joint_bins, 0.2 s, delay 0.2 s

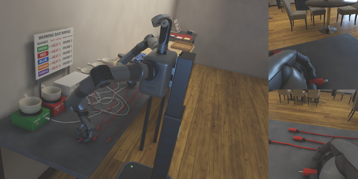R joints 77 78 -119 91 -83 82 44, 350 -450 4, 2 -51 -86, -98 16 -12, 0, tips 16 33 107, 25 55 109, 6 44 71, -13 40 62. L joints 71 84 -112 101 -95 84 43, 318 454 3, 10 50 -86, 99 -1 12, 0, tips 16 -34 107, 25 -56 108, 6 -44 70, -13 -40 62. Torso joints 698. Base. Camera -207 1378 827, 25 -88 -41, -93 -33 13

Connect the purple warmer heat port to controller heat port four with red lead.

137 132 124 133 130 132 128 0 128 128 128 128 128 128 128 128 127 128 129 126 132 133 129 133 129 133 127 0 127 129 128 128 127 128 128 128 127 128 127 128 129 128 128 128
